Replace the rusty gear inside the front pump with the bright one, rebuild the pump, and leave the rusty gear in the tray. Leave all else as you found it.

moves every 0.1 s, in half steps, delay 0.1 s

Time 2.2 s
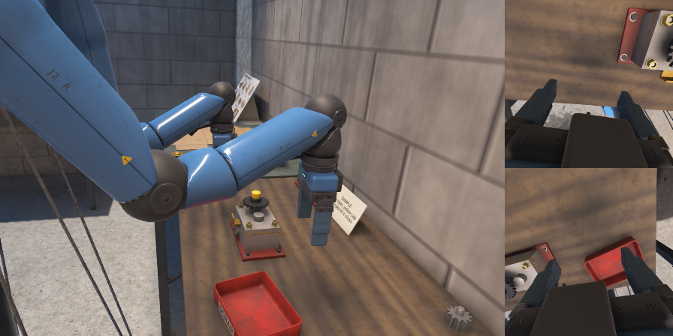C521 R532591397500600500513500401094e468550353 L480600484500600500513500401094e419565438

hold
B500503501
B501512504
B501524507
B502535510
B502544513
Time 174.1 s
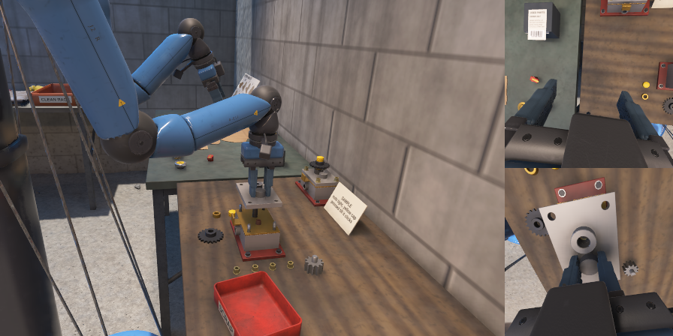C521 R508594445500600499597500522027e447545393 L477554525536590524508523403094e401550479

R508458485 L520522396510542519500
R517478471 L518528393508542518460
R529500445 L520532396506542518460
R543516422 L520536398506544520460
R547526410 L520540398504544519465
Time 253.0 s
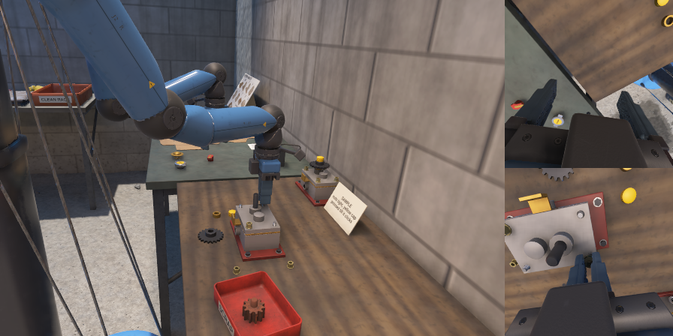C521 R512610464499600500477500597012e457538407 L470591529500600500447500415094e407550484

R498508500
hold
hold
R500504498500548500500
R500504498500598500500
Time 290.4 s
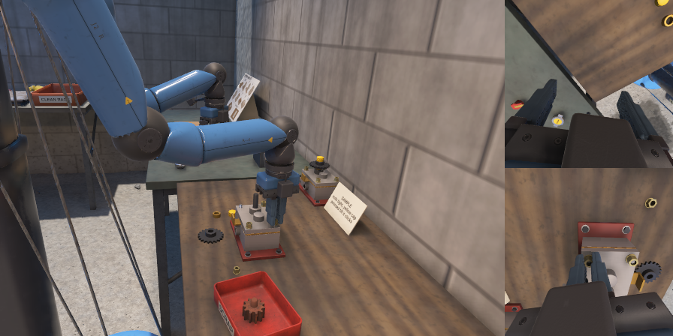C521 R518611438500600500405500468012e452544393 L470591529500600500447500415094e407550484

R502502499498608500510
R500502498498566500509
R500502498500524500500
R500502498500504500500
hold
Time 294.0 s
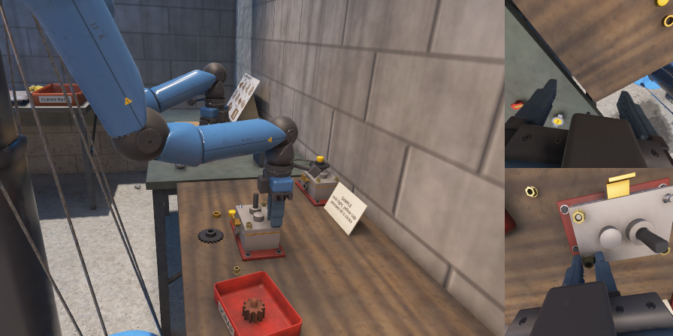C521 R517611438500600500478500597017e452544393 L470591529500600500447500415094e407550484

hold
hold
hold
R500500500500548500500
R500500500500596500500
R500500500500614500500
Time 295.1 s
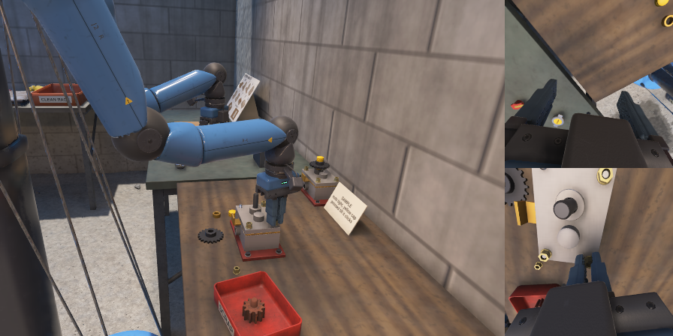C521 R518611438500600500590500544012e452544393 L470591529500600500447500415094e407550484

R500500500500614500500
R498500500500616500500
R498500500500616500500
R498500500500614500500
R498500500500614500500
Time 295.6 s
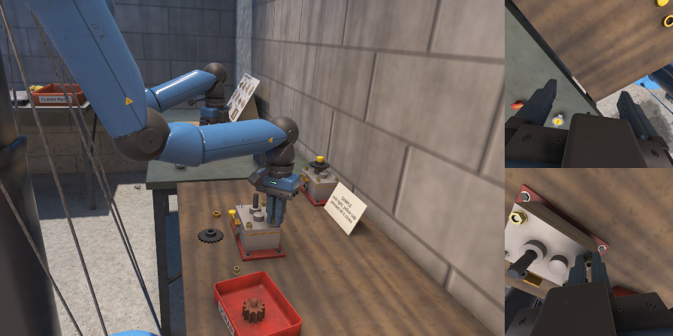C521 R518611438500600500581500441012e452544393 L470591529500600500447500415094e407550484

R498500500500616500500
R498500500500616500500
R498500500500614500500
R498500500500614500500
R498500501500616500500
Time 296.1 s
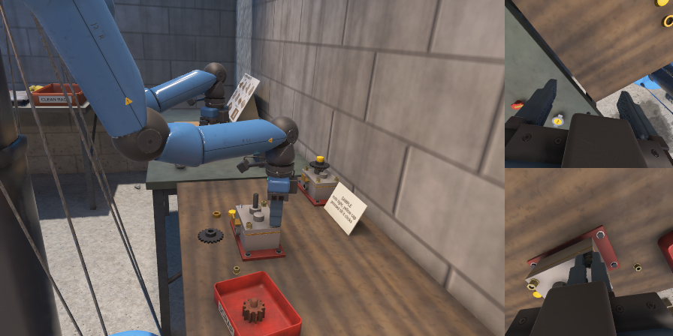C521 R518611438500600500485500401012e452544393 L470591529500600500447500415094e407550484

R498500501500614500500
R498500501500614500500
R498500501500616500500
R498500501500616500500
R498500501502614500500
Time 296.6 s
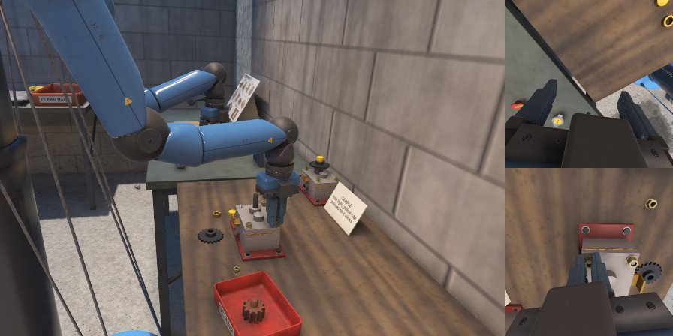C521 R518611437500600500405500468012e452544393 L470591529500600500447500415094e407550484

R498500501502606500510
R500500502500566500509
R500500502500524500500
hold
hold
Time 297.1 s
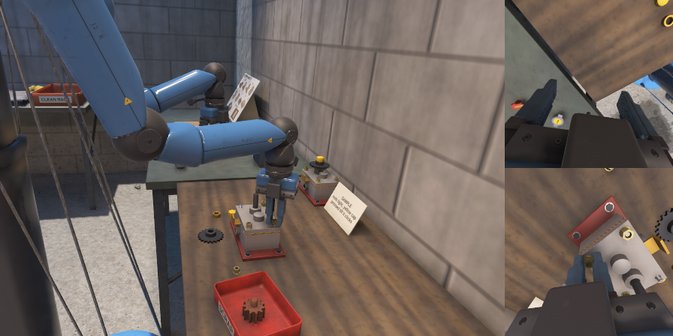C521 R518611437500600500405500530022e452544393 L470591529500600500447500415094e407550484

hold
hold
hold
R500498500500452500500
R500498500500402500500
R500500500500386500500
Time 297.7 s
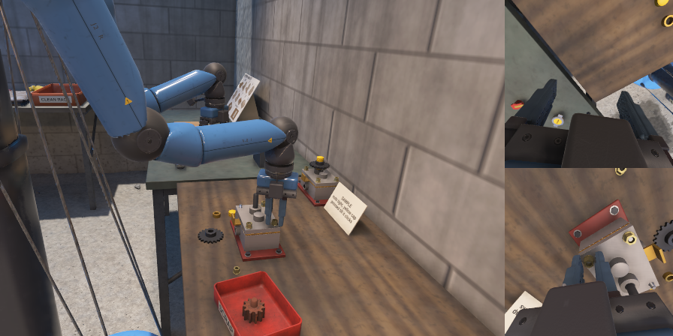C521 R518611438500600500400500505021e452544393 L470591529500600500447500415094e407550484

R500500500500386500500
R500500500500386500500
R500498500500386500500
R500498500500384500500
R500500500500384500500
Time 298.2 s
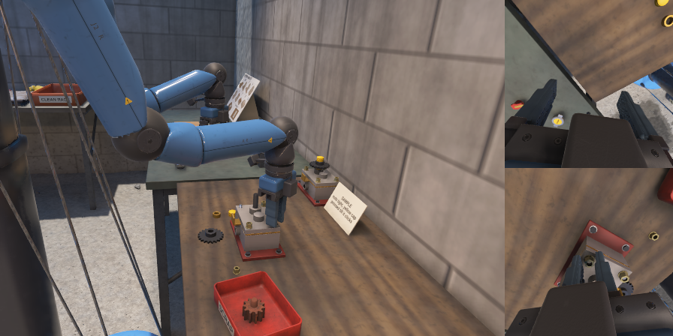C521 R518611438500600500449500414021e452544393 L470591529500600500447500415094e407550484

R498500500500386500500
R498500500500386500500
R500500500500386500500
R500500500500384500500
R500498500500384500500
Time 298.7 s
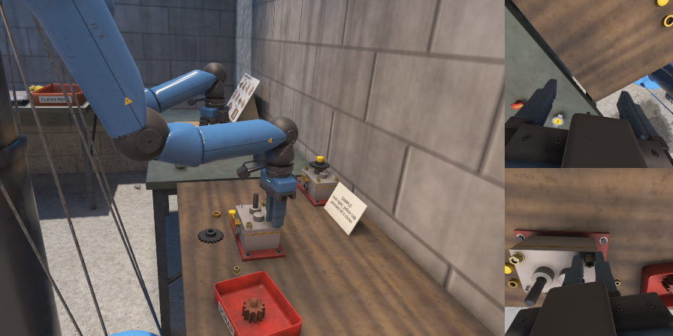C521 R518611438500600500553500415021e452544393 L470591529500600500447500415094e407550484

R500498498500386500500
R500500500500386500500
R500500500500384498500
R500500500500384498500
R500500500498386500500
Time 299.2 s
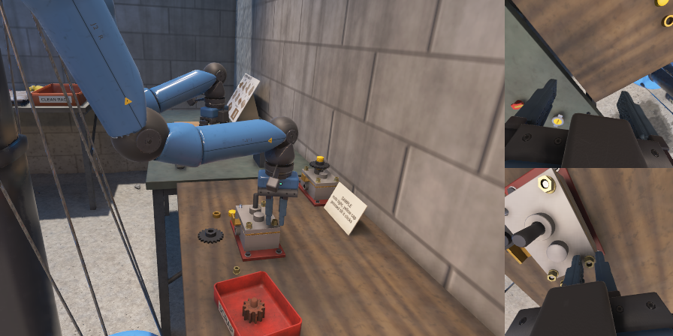C521 R518611438500600500600500508021e452544393 L470591529500600500447500415094e407550484

R500498500498386500500
R500498500500386500500
R498500500500386500500
R498500500500386500500
R500500500500384500500
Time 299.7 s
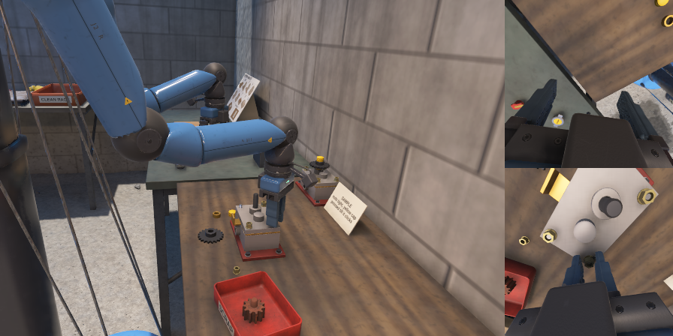C521 R518611438500600500539500592021e452544393 L470591529500600500447500415094e407550484

R500500500500392500479
R500500500500434500500
R500498500500478500500
hold
R500498500
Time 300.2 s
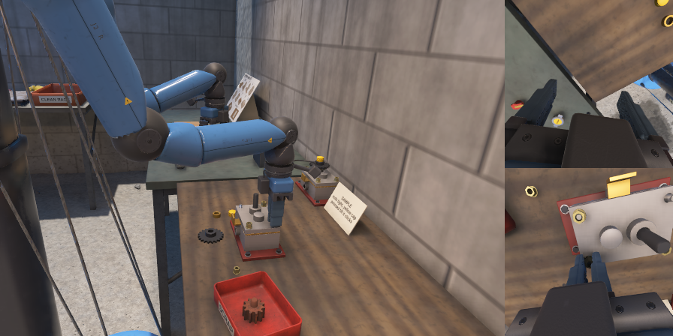C521 R518611438500600500478500597012e452544393 L470591529500600500447500415094e407550484

hold
R500498500500500500500
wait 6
R500498500500548500500
R500498500500596500500
R500498500500614500500
R500498500500614500500
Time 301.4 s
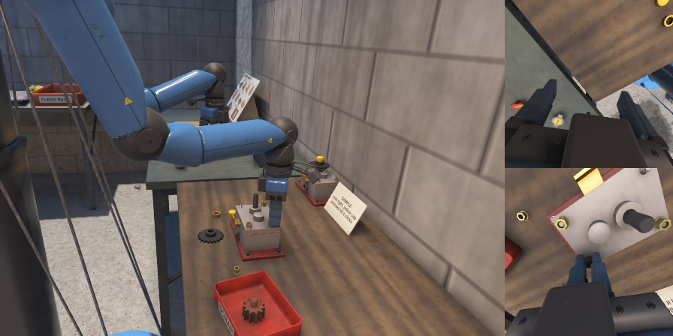C521 R518611438500600500524500597012e452544393 L470591529500600500447500415094e407550484

R500498500500614500500
R500498500500616500500
R500498500500616500500
R500498500500614500500
R500498500500614500500
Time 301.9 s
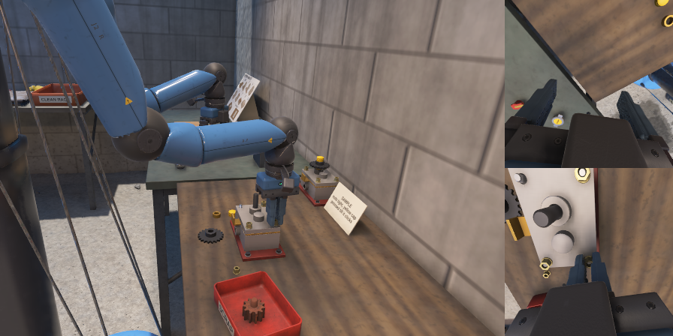C521 R518611438500600500597500524012e452544393 L470591529500600500447500415094e407550484

R500498500500616500500
R500498500500616500500
R500498500500614500500
R500498500500614500500
R498498500500616500500
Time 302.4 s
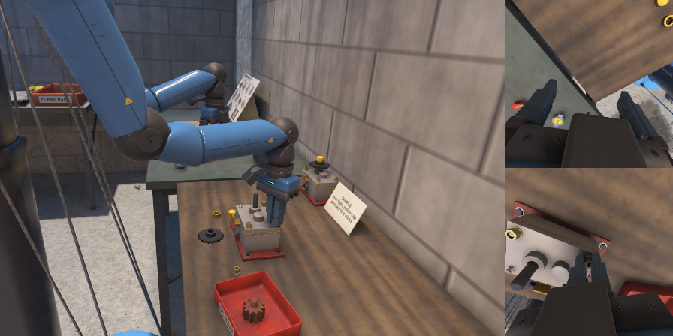C521 R518611438500600500566500425012e452544393 L470591529500600500447500415094e407550484

R498498500500616500500
R498498500500614500500
R498498500500614500500
R498498500500616500500
R500498500500616500500
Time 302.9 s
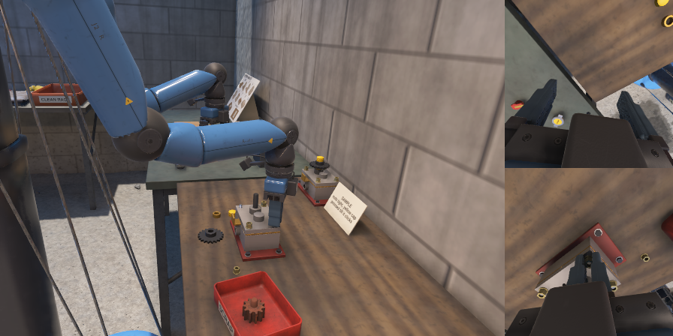C521 R518611438500600500464500407012e452544393 L470591529500600500447500415094e407550484

R500498500500614500500
R500498502500614500500
R500498502500616500500
R500498502500616500500
R500498502500606500510
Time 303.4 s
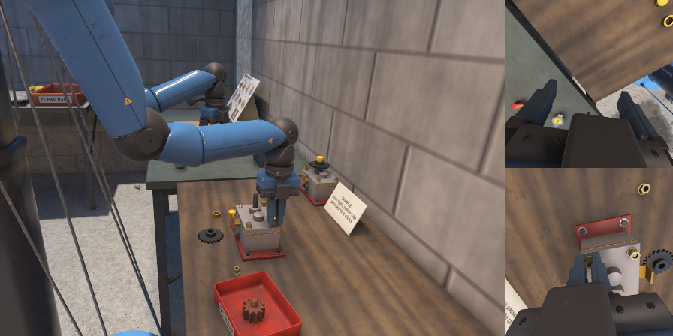C521 R518611437500600500401500489012e452544393 L470591529500600500447500415094e407550484

R500498502500566500509
R500496502500524500500
hold
R500498500
hold
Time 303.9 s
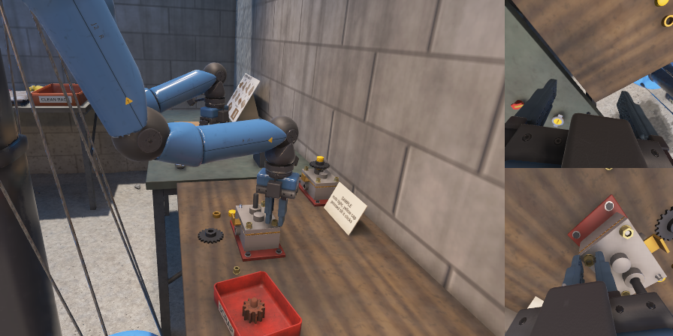C521 R518611438500600500405500530021e452544393 L470591529500600500447500415094e407550484

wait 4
R498502500
hold
hold
hold
R500498500500452500500
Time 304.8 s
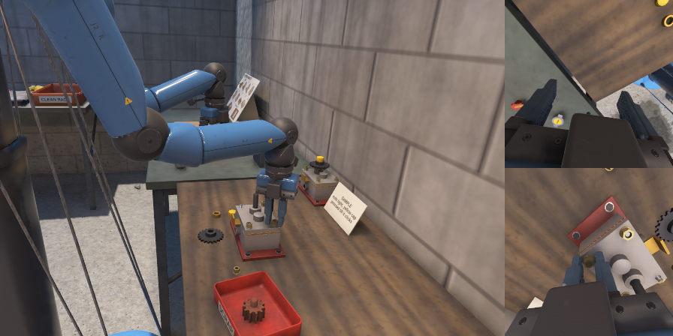C521 R518611438500600500404500529021e452544393 L470591529500600500447500415094e407550484

R500500500500404500500
R500500500500386500500
R500500500500386500500
R500498500500386500500
R500498500500386500500
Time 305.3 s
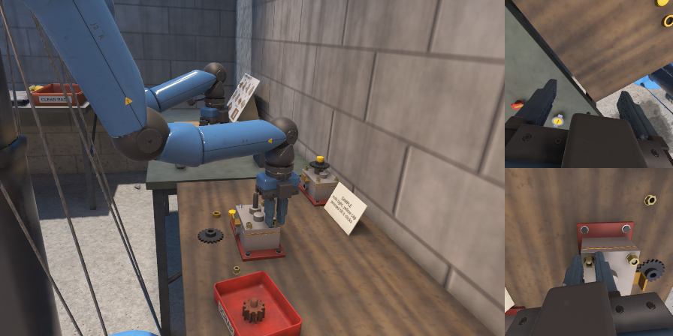C521 R518611438500600500412500453021e452544393 L470591529500600500447500415094e407550484

R500500500500384500500
R500500500500384500500
R498500500500386500500
R498500500500384500500
R500500500500384500500
